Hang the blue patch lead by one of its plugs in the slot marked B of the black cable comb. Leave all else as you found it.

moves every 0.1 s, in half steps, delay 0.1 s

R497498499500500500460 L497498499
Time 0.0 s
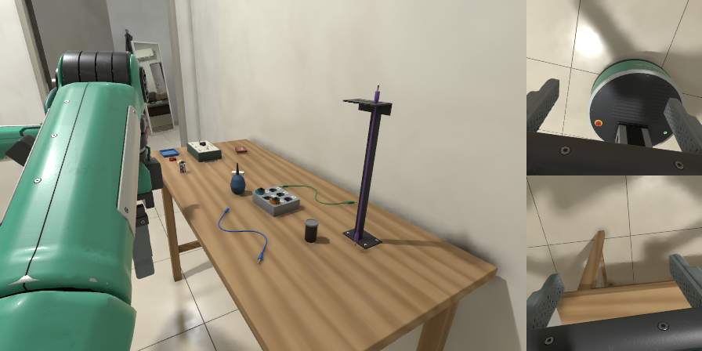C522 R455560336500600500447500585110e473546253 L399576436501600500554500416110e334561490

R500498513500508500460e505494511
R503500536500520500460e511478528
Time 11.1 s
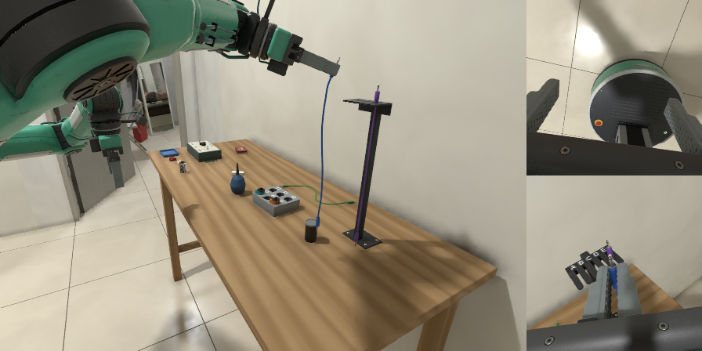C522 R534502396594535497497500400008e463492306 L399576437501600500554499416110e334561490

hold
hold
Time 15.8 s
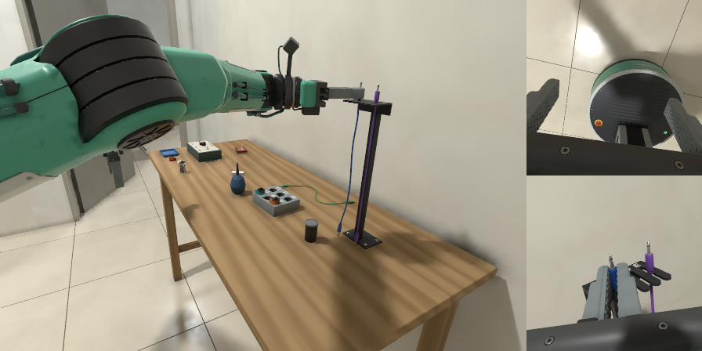C522 R551513408600500497497500400008e465505321 L399576437501600500554499416110e334561490

hold
hold
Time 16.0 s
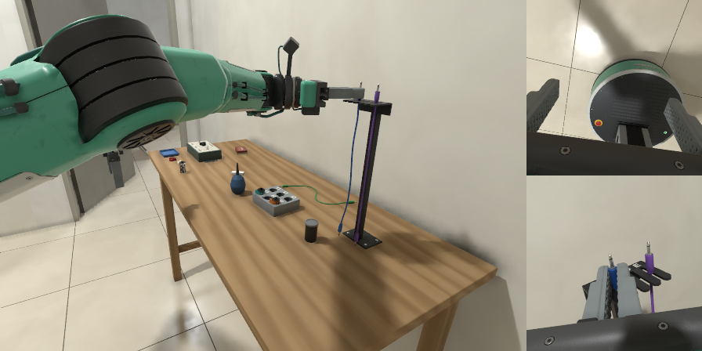C522 R551513408600500497497500400008e465505321 L399576437501600500554499416110e334561490

hold
hold
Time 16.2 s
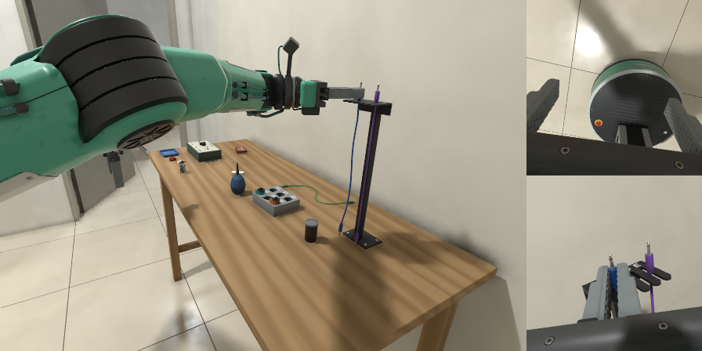C522 R551513408600500497497500400008e465505321 L399576437501600500554499416110e334561490

hold
hold
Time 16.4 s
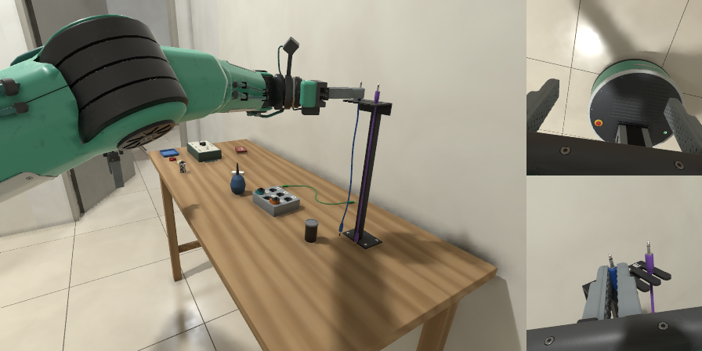C522 R551513408600500497497500400008e465505321 L399576437501600500554499416110e334561490

hold
hold
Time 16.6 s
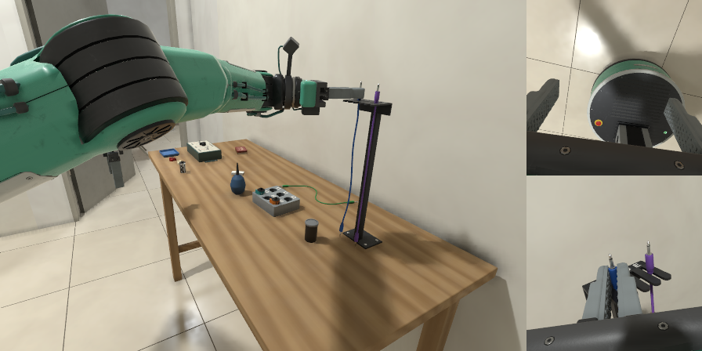C522 R551513408600500497497500400008e465505321 L399576437501600500554499416110e334561490

hold
hold
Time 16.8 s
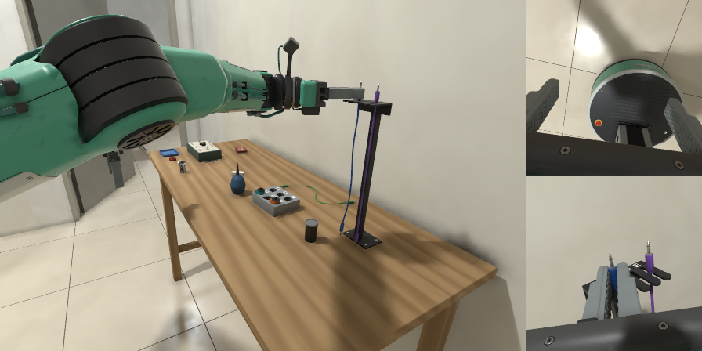C522 R551513408600500497497500400008e465505321 L399576437501600500554499416110e334561490

hold
hold
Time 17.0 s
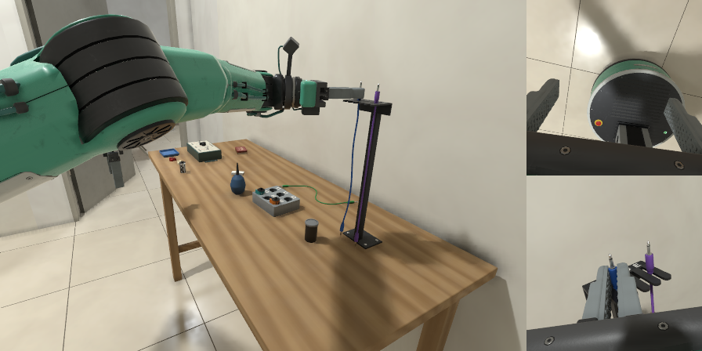C522 R551513408600500497497500400008e465505321 L399576437501600500554499416110e334561490

R498500496500500500514
hold
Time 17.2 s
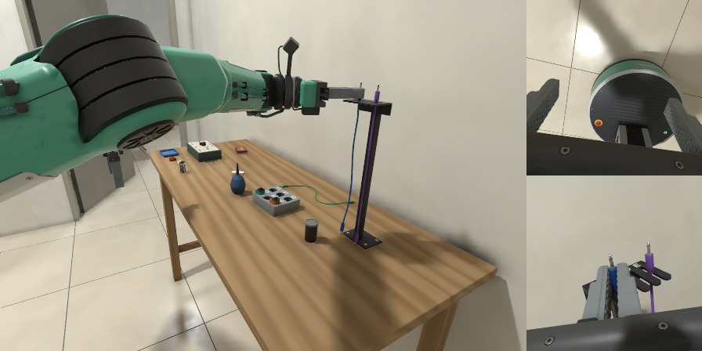C522 R551513408600500497497500400010e465505321 L399576437501600500554499416110e334561490

hold
hold
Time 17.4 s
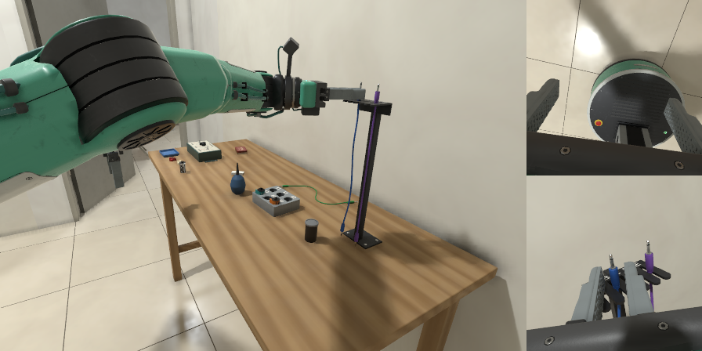C522 R551513407600500497497499400022e465505321 L399576437501600500554499416110e334561490

R495498498
R475496498
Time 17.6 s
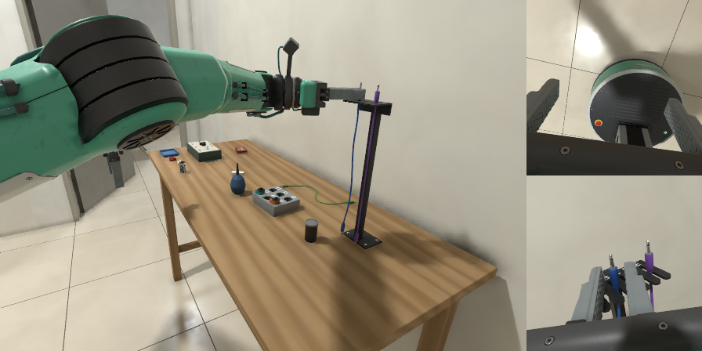C522 R551513407600500497497499400022e465505321 L399576437501600500554499416110e334561490

R449494499e492482497
R420490499
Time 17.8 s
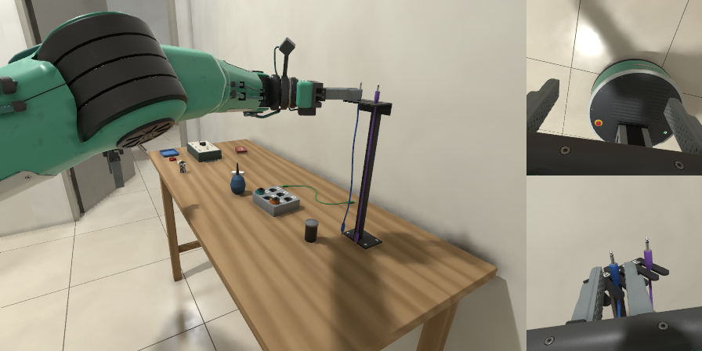C522 R548513408600500497497499400022e465505320 L399576437501600500554499416110e334561490

R405486499
R410484499
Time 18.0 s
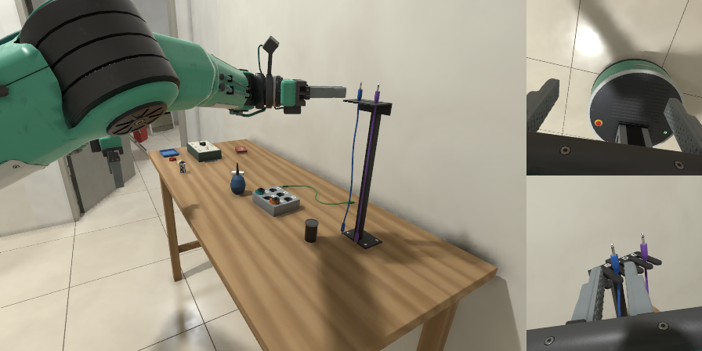C522 R539512408600499498498499400022e464501319 L399576437501600500554499416110e334561490

R428484500
R456490500
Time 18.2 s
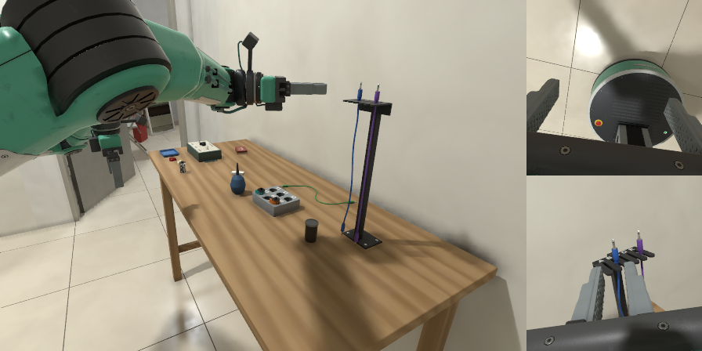C522 R530511408600499498498499400022e463498318 L399576437501600500554499416110e334561490

hold
hold
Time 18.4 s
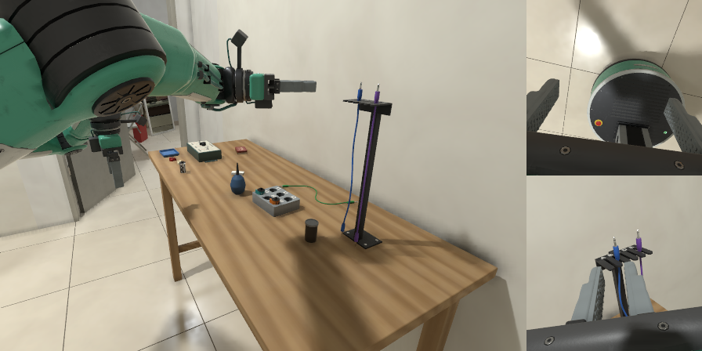C522 R526510408600500497497499400022e462496317 L399576437501600500554499416110e334561490

hold
hold
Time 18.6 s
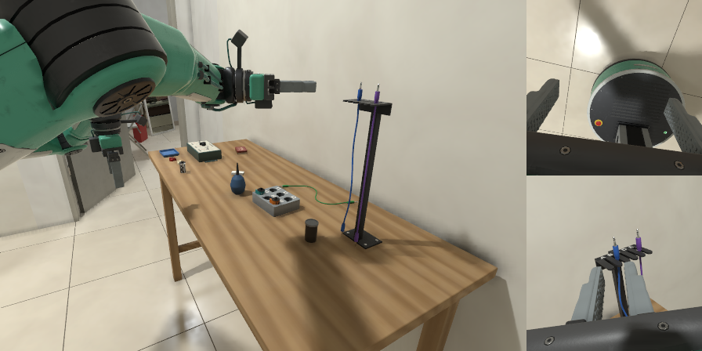C522 R526510408600500497497499400022e462496318 L399576437501600500554499416110e334561490

hold
hold
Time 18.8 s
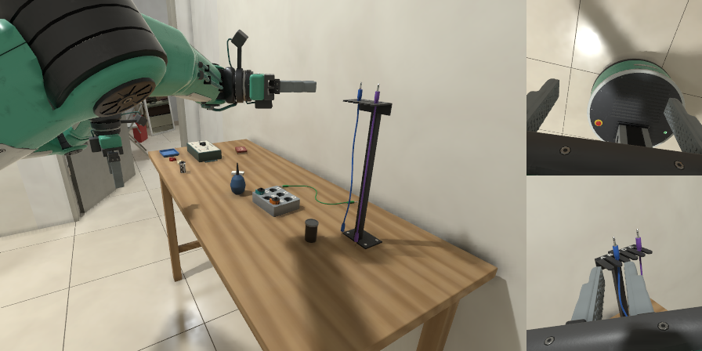C522 R526510408600500497497499400022e462496318 L399576437501600500554499416110e334561490

hold
hold
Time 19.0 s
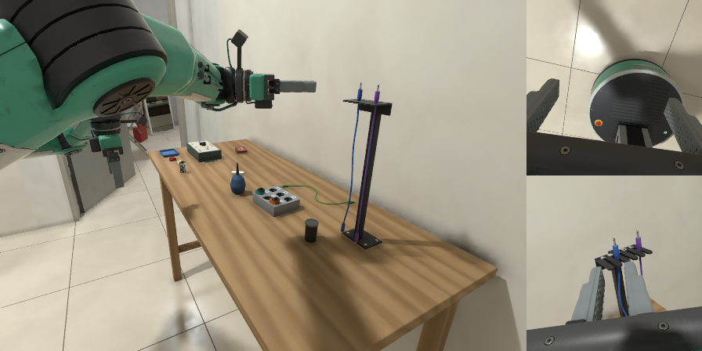C522 R526510408600500497497499400022e462496318 L399576437501600500554499416110e334561490

hold
hold
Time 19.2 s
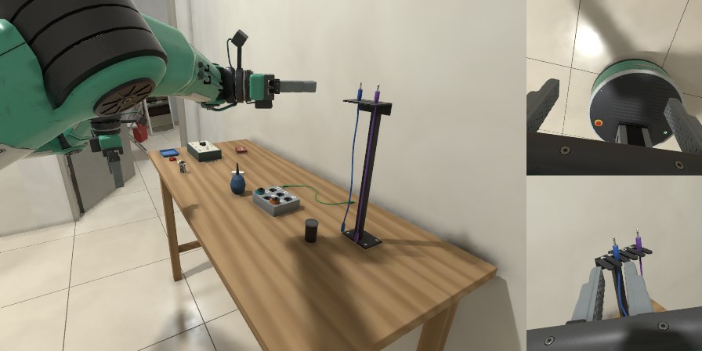C522 R526510408600500497497499400022e462496318 L399576437501600500554499416110e334561490

done
